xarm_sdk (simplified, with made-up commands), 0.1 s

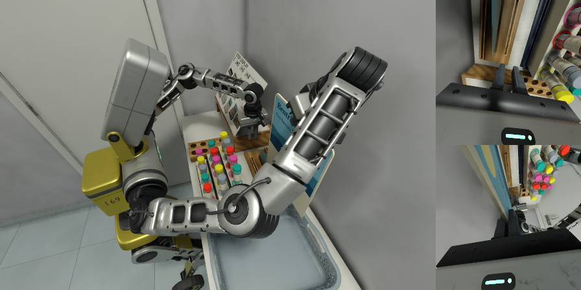R 486 -215 461, 8 52 -85, -99 13 -2, 4. L 500 19 212, 3 0 -100, -98 20 -3, 16. Base. Camera 157 -520 791, 23 67 -70, 92 -39 -8
right.set_servo_cartesian([485.9, -214.6, 461.0, -178.9, 32.0, -97.0])
right.set_gripper_position(28)
left.set_servo_cartesian([500.4, 19.0, 211.8, -178.0, 0.1, -101.8])
left.set_gripper_position(123)
base.move(0.0, 0.0, 0.0)

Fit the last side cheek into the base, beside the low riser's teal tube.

right.set_servo_cartesian([467.2, -267.2, 427.3, -179.9, 31.4, -98.2])
right.set_gripper_position(0)
left.set_servo_cartesian([523.6, -26.9, 198.8, -177.6, 0.0, -101.8])
base.move(-0.1, 0.0, 0.0)
